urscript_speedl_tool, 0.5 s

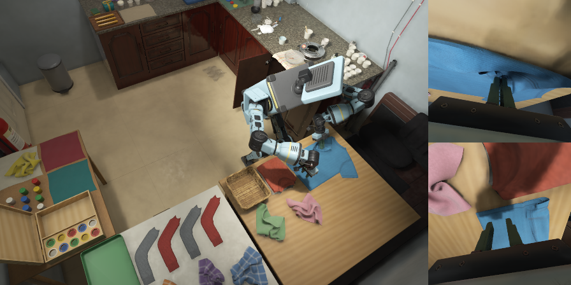R 598 1486 794, 13 99 8, -52 0 85, 28. L 790 1574 1050, 30 84 -46, 84 -1 53, 4. Base. Camera 2361, 2 83 56, 100 -3 0

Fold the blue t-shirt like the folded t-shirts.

speedl(in_tool([0.000, 0.000, 0.000, 0.00, 0.00, 0.00]), a=5) # right
rq_move(191) # right
speedl(in_tool([-0.020, 0.003, -0.020, 0.02, 0.20, 0.06]), a=5) # left
rq_move(246) # left
set_base([0.000, 0.000, 0.000])
